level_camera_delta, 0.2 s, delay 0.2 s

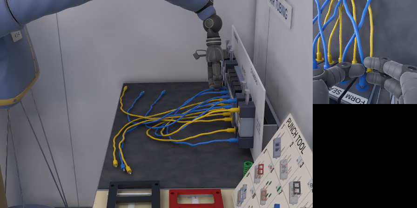R 219 720 1769, 4 93 -36, 2 36 93, 0, tips 0 -12 159, 15 7 160, -15 13 160. Base. Camera 821, -1 40 92, 100 3 0

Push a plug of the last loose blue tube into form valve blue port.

R514499498500500500500t500513492i500490494m500489495 B500500500
